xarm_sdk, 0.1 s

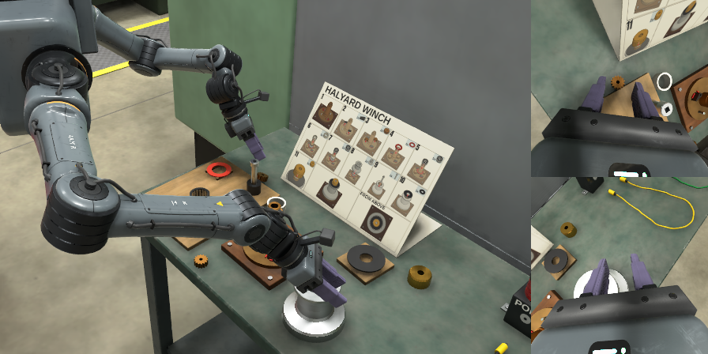R 512 -555 157, 67 -23 -70, -33 -94 0, 40. L 516 44 90, 43 -25 -87, -16 -97 20, 48. Base. Camera 121 -1312 1050, 24 77 -60, 96 -27 3
right.set_servo_cartesian([512.0, -555.1, 157.1, 179.9, -45.5, -19.2])
right.set_gripper_position(364)
left.set_servo_cartesian([516.1, 43.7, 90.1, 167.3, -27.2, -3.5])
left.set_gripper_position(434)
base.move(0.0, 0.0, 0.0)

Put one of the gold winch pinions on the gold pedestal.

right.set_servo_cartesian([512.2, -555.4, 157.2, 180.0, -45.5, -19.1])
left.set_servo_cartesian([518.4, 34.7, 67.2, 166.5, -25.5, 1.9])
base.move(-0.1, 0.0, 0.0)
